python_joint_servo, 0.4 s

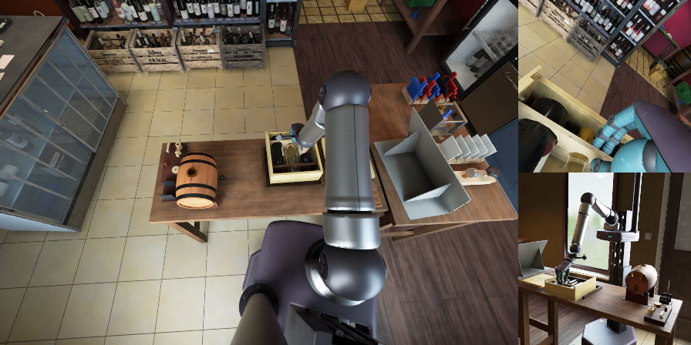R joints -14 71 0 89 1 -21 -3, 623 157 77, 8 -1 -100, 96 27 8, 10, tips 15 34 125, 24 58 125, 7 59 125, -10 42 56, -22 42 51. Torso joints 926. Base. Camera 4 171 940, 42 11 -90, 25 -97 0
arm.servo_j([-0.244, 1.241, 0.006, 1.545, 0.019, -0.371, -0.061])
arm.gripper.move(0.010)
arm.move_thumb(0.015, 0.034, 0.125)
arm.move_index(0.024, 0.058, 0.125)
arm.move_middle(0.007, 0.059, 0.125)
arm.move_ring(-0.010, 0.042, 0.056)
arm.move_little(-0.022, 0.042, 0.051)
torso.move(0.926)
base.move(0.000, 0.000, 0.000)

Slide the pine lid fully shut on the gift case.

arm.servo_j([-0.243, 1.116, 0.006, 1.637, 0.019, -0.337, -0.061])
arm.gripper.move(0.013)
arm.move_thumb(0.015, 0.033, 0.125)
arm.move_index(0.024, 0.060, 0.125)
arm.move_middle(0.007, 0.061, 0.125)
arm.move_ring(-0.010, 0.040, 0.063)
arm.move_little(-0.021, 0.039, 0.055)
